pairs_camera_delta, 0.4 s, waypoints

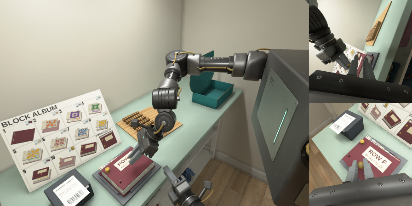R -88 218 664, -62 75 24, -23 -47 85, 17. L 47 260 646, -48 -45 75, 16 80 58, 14. Base. Camera 620, -5 -87 -50

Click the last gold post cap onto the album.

R: position x=-21 y=+39 z=-37 rotation rx=-0.2 ry=-3.1 rz=-1.7 grip=-17 | L: position x=+0 y=+0 z=+0 | base forward=+0 left=+0 turn_left=+0.0
